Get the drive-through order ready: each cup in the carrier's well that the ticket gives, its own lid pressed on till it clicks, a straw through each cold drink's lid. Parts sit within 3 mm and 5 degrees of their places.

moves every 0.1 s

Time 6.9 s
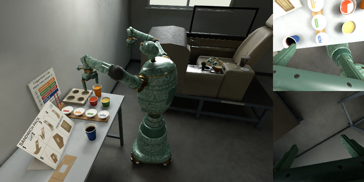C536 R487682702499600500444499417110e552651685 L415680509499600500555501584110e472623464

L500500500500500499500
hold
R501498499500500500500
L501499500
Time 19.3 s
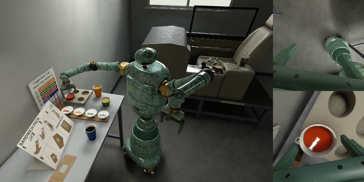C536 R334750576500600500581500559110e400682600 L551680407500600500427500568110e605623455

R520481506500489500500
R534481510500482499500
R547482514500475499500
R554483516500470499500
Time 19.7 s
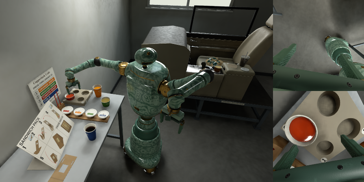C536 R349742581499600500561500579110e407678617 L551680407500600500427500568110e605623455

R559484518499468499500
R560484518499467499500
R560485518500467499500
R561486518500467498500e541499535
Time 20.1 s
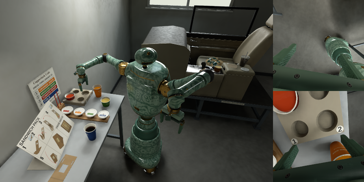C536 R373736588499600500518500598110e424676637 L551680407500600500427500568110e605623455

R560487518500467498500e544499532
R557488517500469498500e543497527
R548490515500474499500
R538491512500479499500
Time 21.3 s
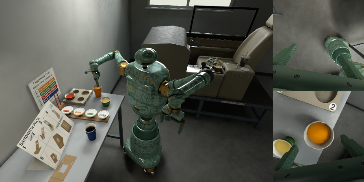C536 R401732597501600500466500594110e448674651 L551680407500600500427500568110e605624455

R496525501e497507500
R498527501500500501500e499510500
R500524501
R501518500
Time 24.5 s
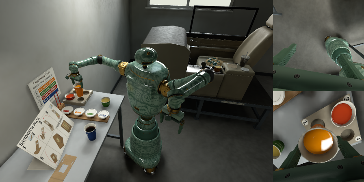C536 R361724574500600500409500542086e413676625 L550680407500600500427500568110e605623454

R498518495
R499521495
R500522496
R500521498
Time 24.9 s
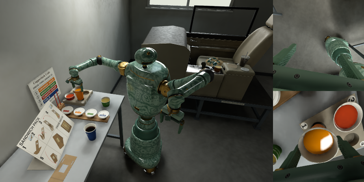C536 R360734572500600500409500542086e411677623 L550680407500600500427500568110e605623454

R501520500
R501519501
R501517501
R501513500
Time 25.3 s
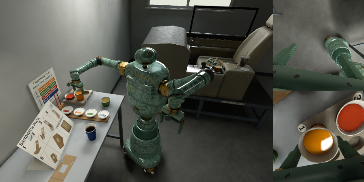C536 R360743572500600500409500542086e411678623 L550680407500600500427500568110e605623454

R501506500
hold
hold
R500501500500500499500
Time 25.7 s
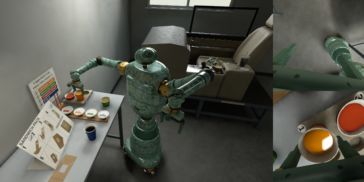C536 R360743572500600500409500542086e411678623 L551680407500600500427500568110e605623454

hold
hold
R500499500500500500500
hold
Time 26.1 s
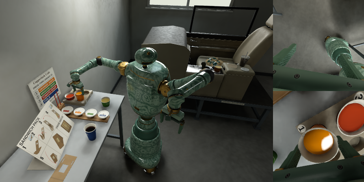C536 R360743572500600500409500542085e411678622 L551680407500600500427500568110e605623454

hold
hold
hold
hold
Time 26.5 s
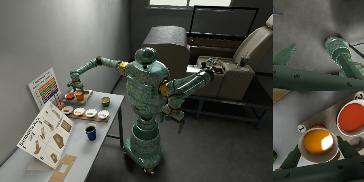C536 R360743572500600500409500542085e411678622 L551680407500600500427500568110e605623454

hold
hold
R500498500500500500525
R500499500
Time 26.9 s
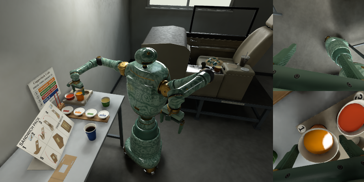C536 R360743572500600500409500542110e411678622 L551680407500600500427500568110e605623454

hold
hold
hold
R501495501
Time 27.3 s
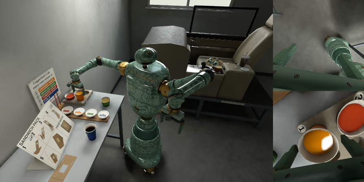C536 R360743572500600500409500542110e411678622 L551680407500600500427500568110e605623454

R501488501
R501480500499499500500
R503474499499498500500
R512474498497493501500
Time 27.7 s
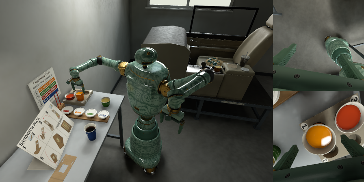C536 R361734571500600499408500540110e412677624 L551680407500600500427500568110e605623454

R524479496494485502500
R537487495491477502500
R548494493488471501500
R555499492486467500500
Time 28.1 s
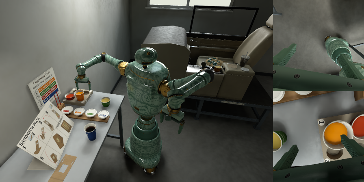C536 R378729569499599485400500506110e420673633 L551680407500600500427500568110e605623454

R559503492486465499500e531494527
R560506492485464497500e528498522
R560509492486465495500
R559512493487466493500
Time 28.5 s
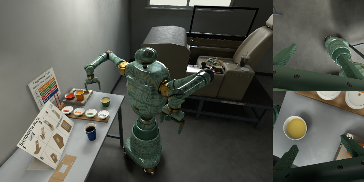C536 R402733566515594469410500456110e432671643 L551680407500600500427500568110e605623454

R557514494488467492500
R550517496490471492500
R539520498493478493500
R525520498495486495500
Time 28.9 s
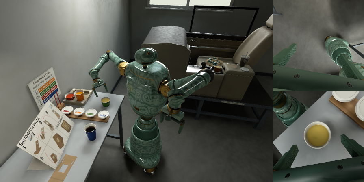C536 R421740564536588467433500426110e433671644 L551680407500600500427500568110e605623454

R513517499498493497500
R505511500
R501505501
R500501501500500500500
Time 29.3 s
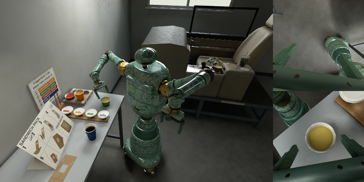C536 R423744564538587468436500424110e431671642 L551680407500600500427500568110e605623454

hold
hold
R501505497
R502513493
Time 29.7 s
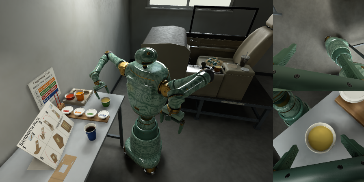C536 R423746563538587468436500423110e431671642 L551680407500600500427500568110e605623454

R505520491
R508523491
R510522492
R509517493
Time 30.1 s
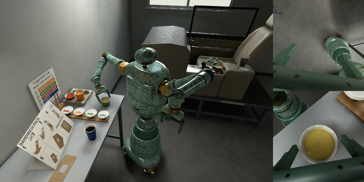C536 R426755559539587468436500423110e425674638 L551680407500600500427500568110e605623454

R506511496
hold
hold
R500499500499500500475
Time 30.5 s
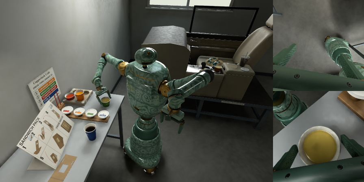C536 R427757558538587468436500423110e424674637 L551680407500600500427500568110e605623454

hold
hold
hold
hold
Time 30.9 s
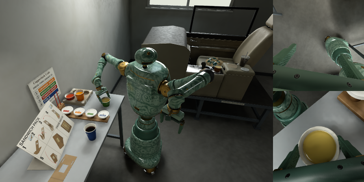C536 R427757558539586468436500423090e424674637 L551680407500600500427500568110e605623454

hold
R499494500e503501503
R496487502500501500500e508501507
R488481508500505500500
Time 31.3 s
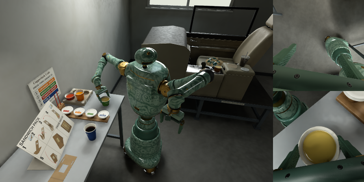C536 R426754559538586467435500424090e426675638 L550680407500600500427500568110e605623454

R478478514500508500500
R468476519500512500500
R461475523500514500500
R457476526500515500500
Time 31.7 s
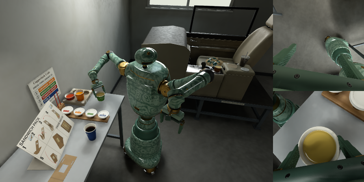C536 R412744568532586461422500437090e434672644 L551680407500600500427500568110e605623454

R456477527501516500500
R456479526501516500500e510500506
R455479526500516501500
R454479527500517501500
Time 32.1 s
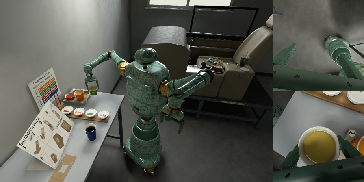C536 R393734579521586454410500457090e438671646 L551680407500600500427500568110e605624454

R454479528501517500500
R455480528501516500500
R456480526500516501500
R461482523500514501500e492504496
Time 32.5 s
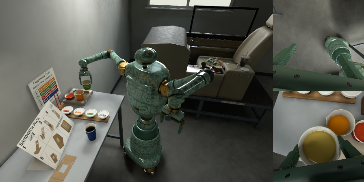C536 R374726591510586451402500480090e436670645 L550680407500600500427500568110e605624455

R468486520501512500500
R476490515501509500500
R484493509501506501500
R492496504
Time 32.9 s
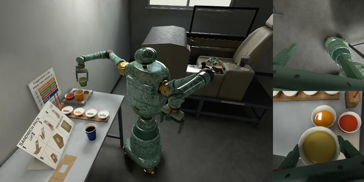C536 R365722596504587450400500491090e433670643 L550680407500600500427500568110e605623454

hold
hold
R501508500
R501517500
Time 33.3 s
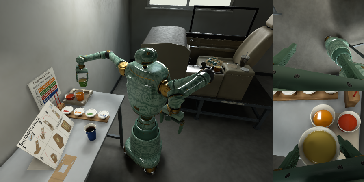C536 R365724596504587451400500491090e433671643 L551680407500600500427500568110e605623454

R501523500
R501524500
R501525500
R501525500
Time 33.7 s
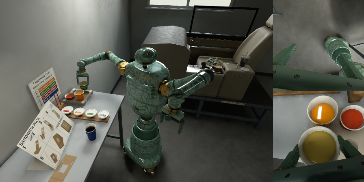C536 R365735596504587450400500491090e431672643 L551680407500600500427500568110e605623454

R500524500
R500524500
R501523501
R501523501
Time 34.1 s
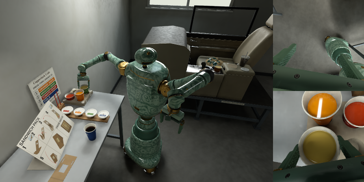C536 R365746596504587451400500491090e429673641 L550680407500600500427500568110e605623454

R501523501
R501522500
R501519500
R500515500
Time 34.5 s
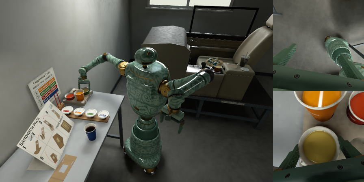C536 R365754596504587451400500491090e426675639 L550680407500600500427500568110e605623454

R500508501
hold
R501501500500500500500
hold
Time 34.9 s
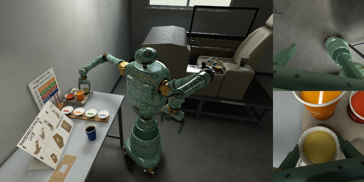C536 R365756596504587450400500491090e426675638 L551680407500600500427500568110e605623454

R500499500
hold
hold
hold
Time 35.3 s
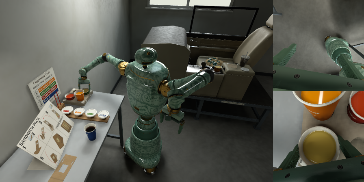C536 R365756596504587450400500491090e426675638 L551680407500600500427500568110e605623454

R500500500500500500520
hold
hold
hold
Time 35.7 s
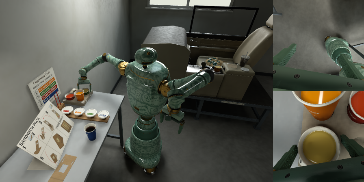C536 R365756596504587450400500491110e426675638 L551680407500600500427500568110e605623454

hold
R501492500
R501482500
R501468497
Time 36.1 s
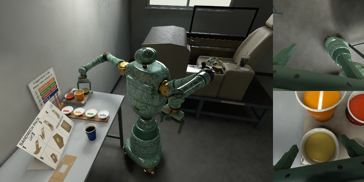C536 R365751596504587450400500491110e427675639 L551680407500600500427500568110e605623454

R503458492501501500500
R507456480502502500500
R511460467503504500500
R515468455504505500500
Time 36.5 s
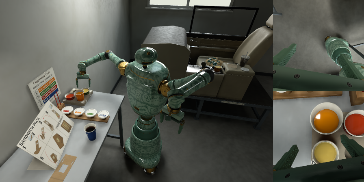C536 R369734586502589454400500496110e431670642 L551680407501600500427500568110e605623454

R519477447506505500500e494501496
R520486443506506500500
R521490441506506500500
R522495440506507499500
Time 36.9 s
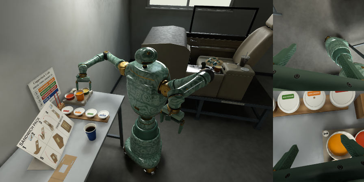C536 R377728562498593462400499504110e426671639 L551680407501600500427500568110e605623454

R521498439506507499500
R522500438506507499500
R522501438506507499500
R523501438506507499500
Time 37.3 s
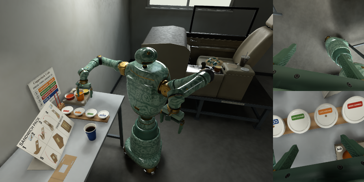C536 R386728536496596472401500514110e411677623 L551680407501600500427500568110e605623454

R522501439506506499500
R522501439506506499500e472510435
R523501438507507499500
R522501439506507499500
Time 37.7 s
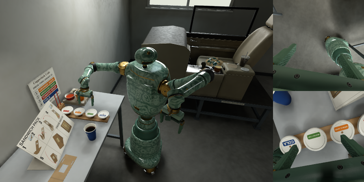C536 R395729509495598482403500524110e399682596 L550680407501600500427500568110e605623454

R523501438506507498500
R523501438506506498500
R523501438506506498500
R522501439506506499500
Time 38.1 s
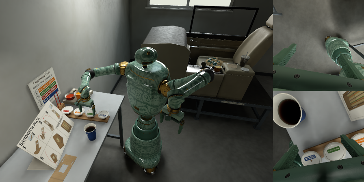C536 R405729483497600492406500534110e399682563 L551680407501600500427500568110e605623454

R522500441505506498500
R520500447504506498500
R516500456503505499500
R512501468502503499500
